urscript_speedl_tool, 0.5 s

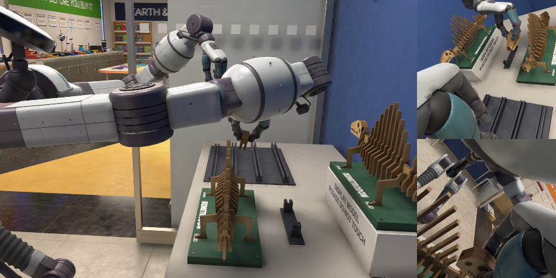R 112 267 976, -15 90 41, -95 -24 19, 13, tips 21 40 153, 30 73 155, 5 74 155. L 23 170 1349, 0 100 0, -65 0 76, 3, tips 21 -41 153, 24 -75 155, 9 -54 93. Base. Camera 489, 0 28 96, 100 -1 0

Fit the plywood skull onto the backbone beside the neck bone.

speedl(in_tool([-0.105, 0.059, 0.081, -0.10, 0.05, -0.18]), a=5) # right
rq_move(255) # right
set_thumb([0.000, 0.000, 0.000]) # right
set_index([0.000, 0.000, 0.000]) # right
set_middle([0.000, 0.000, 0.000]) # right
speedl(in_tool([0.000, 0.000, 0.000, 0.00, 0.00, 0.00]), a=5) # left
rq_move(248) # left
set_thumb([0.000, 0.000, 0.000]) # left
set_index([0.000, 0.000, 0.000]) # left
set_middle([0.000, 0.000, 0.000]) # left
set_base([0.000, 0.000, 0.000])
